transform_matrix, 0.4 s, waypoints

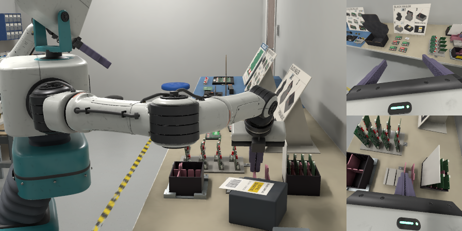R 564 -193 71, 25 53 -81, 90 -43 0, 2. L 264 387 316, 79 -5 -61, -6 -100 0, 128. Base. Camera 16 -1184 474, 30 93 -22, 95 -31 -2
right matrix: 0.344 0.905 0.251 0.564 0.734 -0.426 0.528 -0.193 0.585 0.003 -0.811 0.071; gripper: 0.002
left matrix: 0.613 -0.059 0.788 0.264 -0.035 -0.998 -0.047 0.387 0.789 0.001 -0.614 0.316; gripper: 0.128
base: 0.000 0.000 0.000

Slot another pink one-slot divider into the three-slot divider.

right matrix: 0.344 0.905 0.252 0.556 0.734 -0.426 0.529 -0.189 0.585 0.003 -0.811 0.131; gripper: 0.000
